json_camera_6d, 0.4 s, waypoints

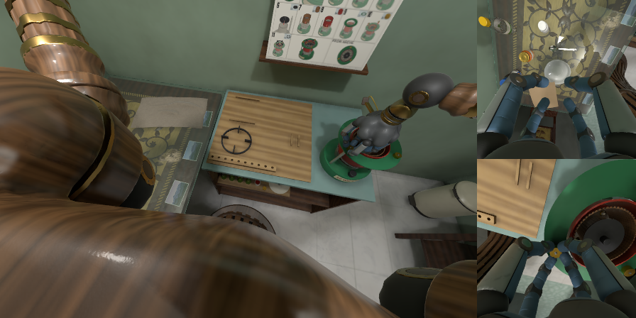R 463 -49 649, 0 42 91, 79 56 -26, 17, tips 0 -19 178, 17 -1 178, 5 17 177, -19 7 178. L -694 -7 384, -1 42 91, 69 -66 31, 50, tips 0 35 179, 35 0 178, 0 -34 179, -35 0 179. Base. Camera 1556, 0 -42 -91
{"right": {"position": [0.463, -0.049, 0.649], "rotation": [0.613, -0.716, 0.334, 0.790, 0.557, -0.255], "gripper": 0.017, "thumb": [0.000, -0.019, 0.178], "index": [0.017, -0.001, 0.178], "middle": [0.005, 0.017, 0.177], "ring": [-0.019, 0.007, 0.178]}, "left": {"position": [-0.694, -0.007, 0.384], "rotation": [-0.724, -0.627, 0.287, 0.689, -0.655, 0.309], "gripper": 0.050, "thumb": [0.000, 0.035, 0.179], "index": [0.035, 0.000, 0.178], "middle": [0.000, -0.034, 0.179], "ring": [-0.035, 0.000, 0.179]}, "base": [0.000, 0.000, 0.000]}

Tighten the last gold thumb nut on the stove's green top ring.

{"right": {"position": [0.462, -0.048, 0.647], "rotation": [0.610, -0.717, 0.336, 0.792, 0.554, -0.255], "gripper": 0.018, "thumb": [0.000, -0.021, 0.178], "index": [0.018, -0.001, 0.178], "middle": [0.005, 0.019, 0.178], "ring": [-0.020, 0.007, 0.178]}, "left": {"position": [-0.694, -0.007, 0.384], "rotation": [-0.725, -0.627, 0.286, 0.689, -0.656, 0.309], "gripper": 0.050, "thumb": [0.000, 0.035, 0.179], "index": [0.035, 0.000, 0.179], "middle": [0.000, -0.035, 0.179], "ring": [-0.034, 0.001, 0.179]}, "base": [0.000, 0.000, 0.000]}
